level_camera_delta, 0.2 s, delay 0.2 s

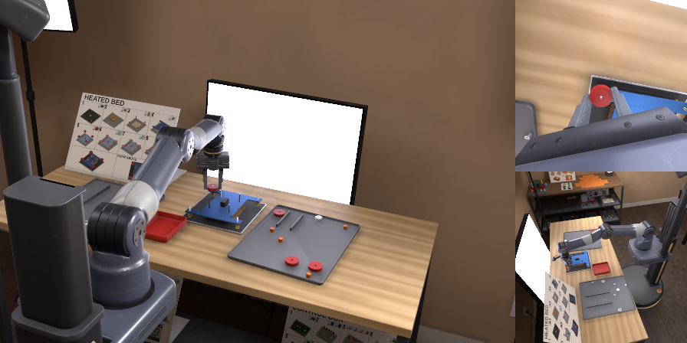R -125 927 1897, 0 100 0, 100 0 10, 39. Base. Camera 976, 1 42 91, 100 -3 0

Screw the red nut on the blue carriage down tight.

R500500501500597500490 B500500500
